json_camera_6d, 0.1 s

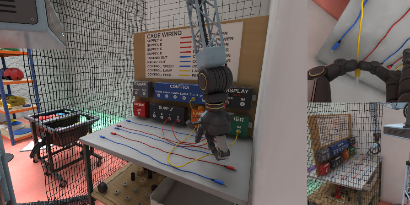R 228 190 603, 12 95 29, -8 -28 96, 0, tips 0 -15 157, 30 108 170, 0 8 159, -30 106 171. Base. Camera 390, 0 -98 -22
{"arm": {"position": [0.228, 0.190, 0.603], "rotation": [-0.989, 0.140, -0.043, -0.082, -0.282, 0.956], "gripper": 0.000, "thumb": [0.000, -0.015, 0.157], "index": [0.030, 0.108, 0.170], "middle": [0.000, 0.008, 0.159], "ring": [-0.030, 0.106, 0.171]}, "base": [0.000, 0.000, 0.000]}

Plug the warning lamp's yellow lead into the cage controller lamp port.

{"arm": {"position": [0.199, 0.156, 0.637], "rotation": [-0.985, 0.115, -0.130, -0.157, -0.273, 0.949], "gripper": 0.000, "thumb": [0.000, -0.012, 0.156], "index": [0.030, 0.114, 0.166], "middle": [0.000, 0.005, 0.157], "ring": [-0.030, 0.111, 0.167]}, "base": [0.000, 0.000, 0.000]}
